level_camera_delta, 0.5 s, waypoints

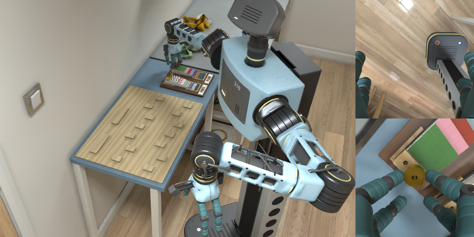R -5 1224 1784, 0 100 0, 45 0 -89, 22, tips 18 -19 132, 19 19 132, -19 19 131, -19 -18 131. L 77 891 633, 0 100 0, -35 0 94, 112, tips 19 66 131, 19 -66 131, -19 -66 131, -19 66 131. Base. Camera 1288, 1 67 74, 100 -2 0

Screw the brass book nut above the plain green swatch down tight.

R500500500500500500482t500519492i500473487m500476490r500524489 L500500500 B500500500
